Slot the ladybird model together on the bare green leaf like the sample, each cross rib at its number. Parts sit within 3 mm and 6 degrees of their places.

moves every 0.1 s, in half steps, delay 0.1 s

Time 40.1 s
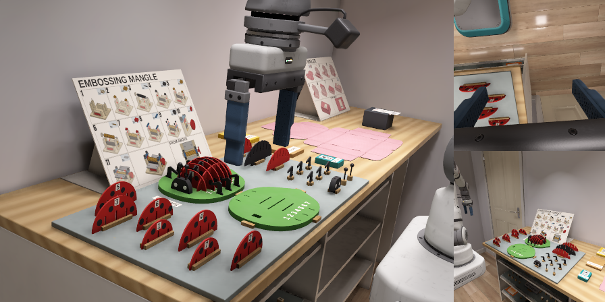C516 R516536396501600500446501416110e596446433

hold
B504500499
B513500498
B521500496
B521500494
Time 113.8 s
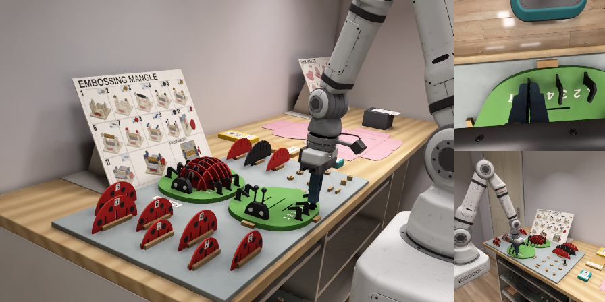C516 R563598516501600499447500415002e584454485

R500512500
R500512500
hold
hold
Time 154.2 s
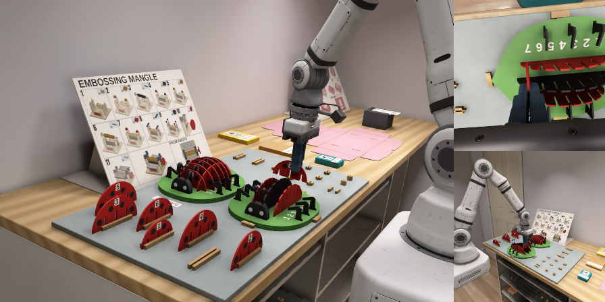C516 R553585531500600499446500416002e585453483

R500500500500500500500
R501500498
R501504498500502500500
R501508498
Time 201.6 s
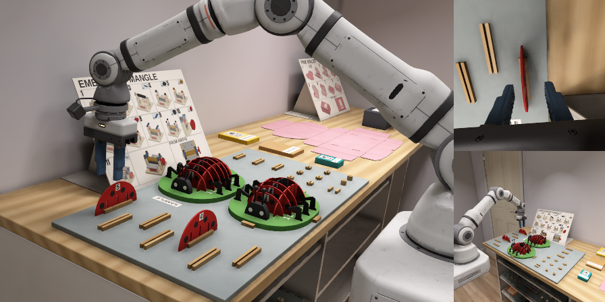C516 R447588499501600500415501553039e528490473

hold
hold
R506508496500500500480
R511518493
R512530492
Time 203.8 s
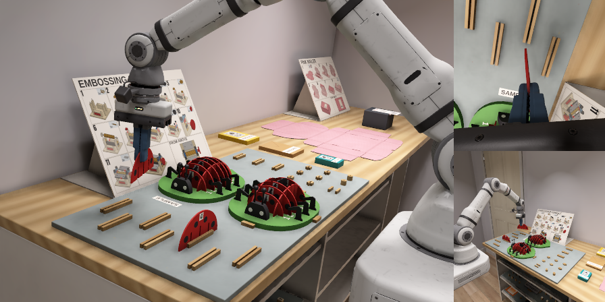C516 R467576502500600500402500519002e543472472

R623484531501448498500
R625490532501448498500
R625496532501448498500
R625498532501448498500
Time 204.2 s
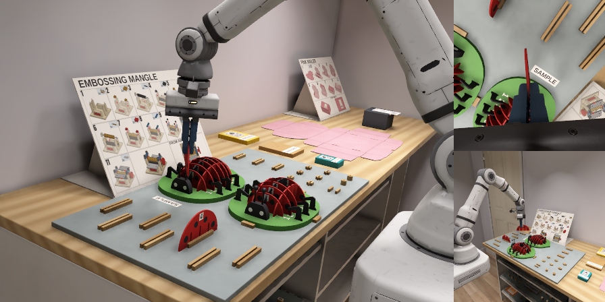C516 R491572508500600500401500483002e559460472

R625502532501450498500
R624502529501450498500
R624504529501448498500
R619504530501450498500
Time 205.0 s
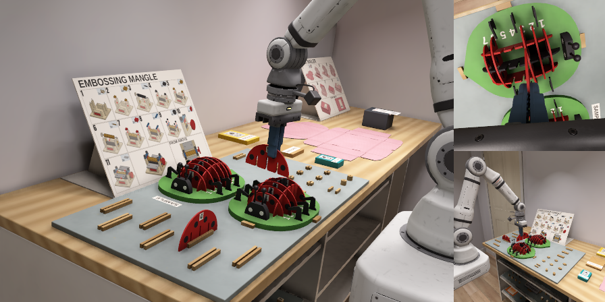C516 R539574520500600500435500424002e585449472

R537514510500482500500
R519514507500488500500
R508510501
R502504501
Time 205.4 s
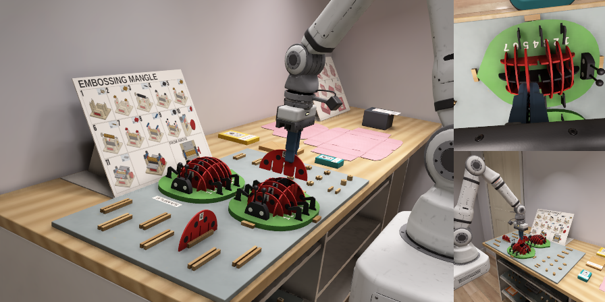C516 R548576522500600499446500416002e587449473

hold
hold
R500502500
R502506501500502500500
R503508499499504502500
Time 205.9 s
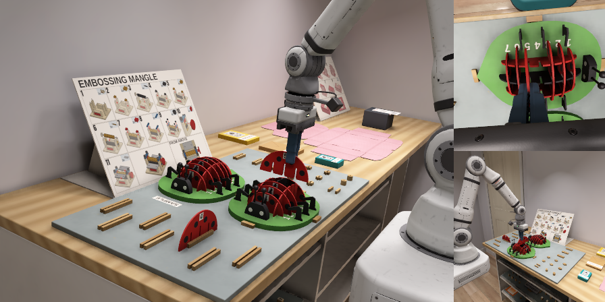C516 R548577522500600499447500415002e587449474

R501510498
R500510500
R500512500
R500510500
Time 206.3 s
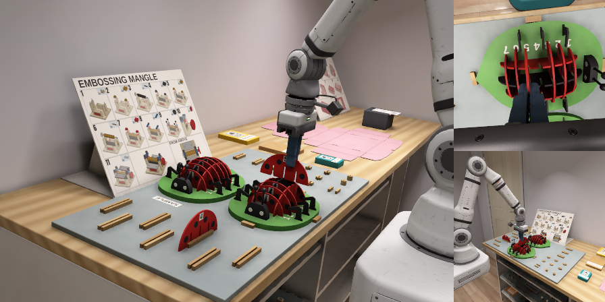C516 R548579522500600499445499416002e586450475

R500510500
R500512500
R499514502
R499512502
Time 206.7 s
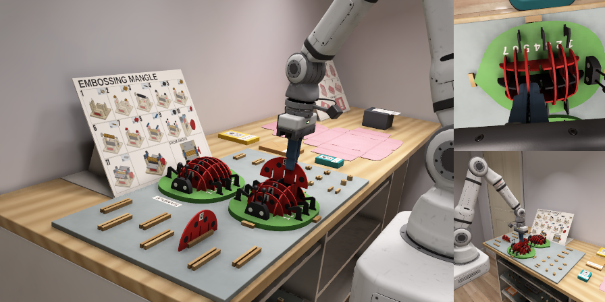C516 R548581522500600499445499416002e585451476

R500512500500500500500
R500512500
R500512500
R500512500
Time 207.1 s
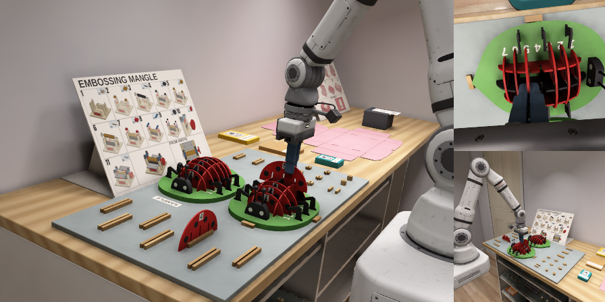C516 R548584522500600499445499416002e584451478

R500514500
R500514500
R500512500
R500512500
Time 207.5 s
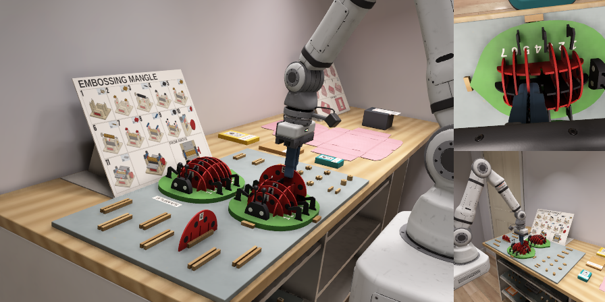C516 R548586522500600499445499416002e583452479

R500512500
R500512500
R500512500
R500514500
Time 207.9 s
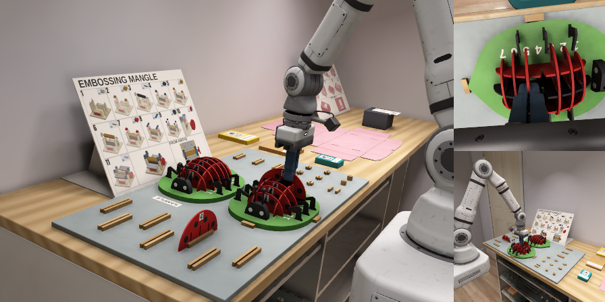C516 R548588522500600499445499416002e582453481

R500514500
R500512500
R500512500
R499512502
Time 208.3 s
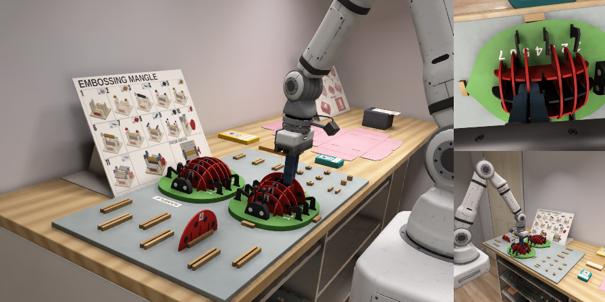C516 R548591522500600499445499416002e581454482

R499512502
R500512500
R500512500
R500510500
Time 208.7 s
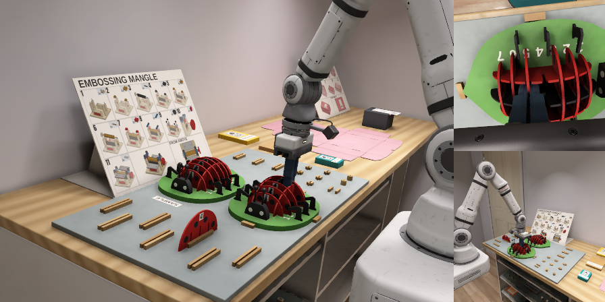C516 R548593522500600499445499416002e579455484

hold
hold
R500504500500500500511
R500502500
hold
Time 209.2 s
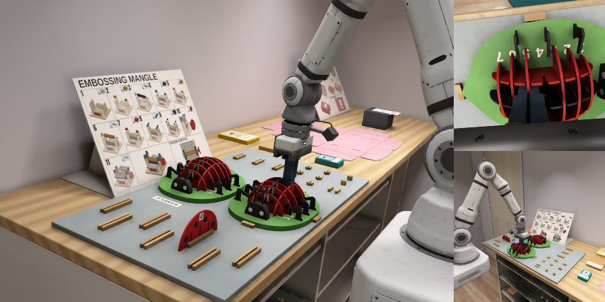C516 R548593522500600499445499416002e579455484

hold
hold
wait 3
R500486500
R500472500
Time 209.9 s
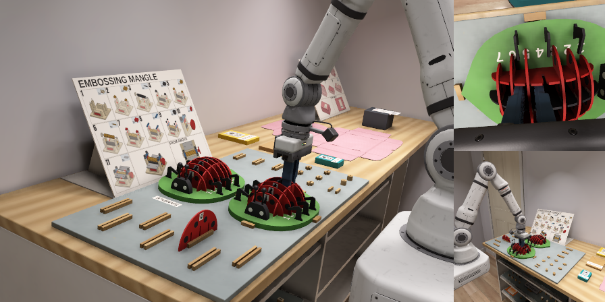C516 R548594522500600499445499416013e579456485

R498456499500502500500
R496452494500508500500
R480458480500520500500
R463470463500532500526
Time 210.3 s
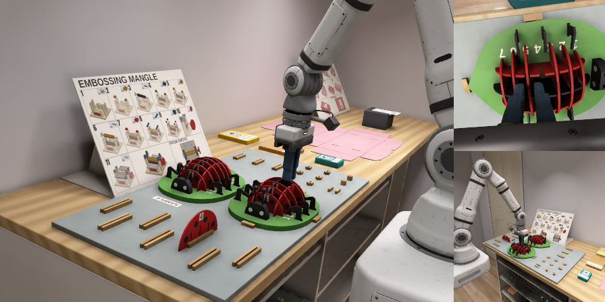C516 R548586522500600499443499418013e583452479

R446480445500544500500
R435486435500552500500
R429492428500558500500
R426496430500558500500
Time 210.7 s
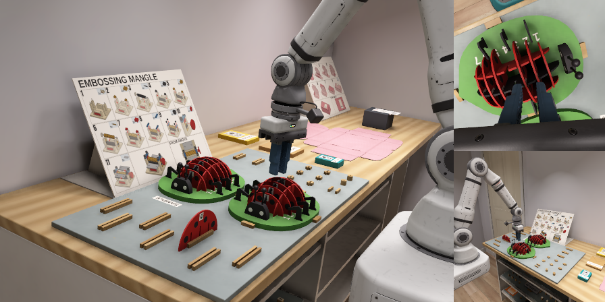C516 R538581512500600500422500437022e581450472

R428498430497558501500
R429498428497558501500
R429500428497558501500
R427502428500558500500
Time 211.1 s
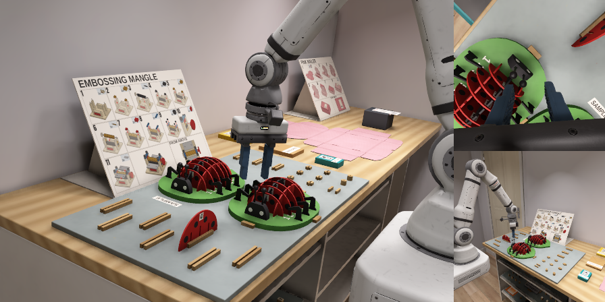C516 R524581497500600500404500473039e575451467

R426502430500558500500
R429504428500558500500
R430508429497558501500
R434514432497556501500
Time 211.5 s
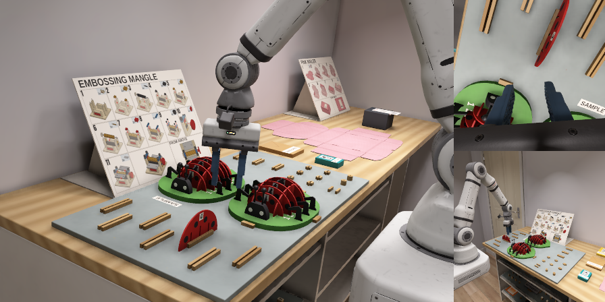C516 R509581483501600500401501513039e567453461

R442518444497548501500
R455520455500540500500
R472522472500528500500
R486520486500518500500
